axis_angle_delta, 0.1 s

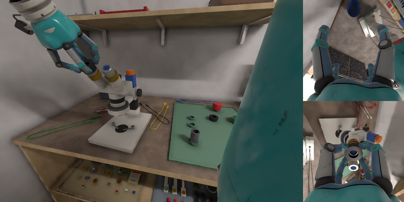R 487 -227 307, 22 -56 -80, -46 -78 42, 38, tips 0 -26 123, 26 0 123, 0 25 123, -25 0 123. L 373 303 486, -5 0 -100, 28 -96 -2, 126, tips 0 73 123, 73 0 123, 0 -73 123, -73 0 123. Base. Head -53 24. Camera 132 -73 343, 55 -73 -41, -80 -61 0

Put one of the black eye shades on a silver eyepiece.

right position: 0.0 -0.1 -0.1; rotation: -0.17 0.95 -0.26 0.1; gripper: 2.3; thumb: 0.0 1.0 -0.4; index: -1.6 0.0 -0.6; middle: 0.0 -1.5 -0.6; ring: 1.5 0.0 -0.6
left position: 0.0 0.0 0.0
base: 0.0 0.0 0.0
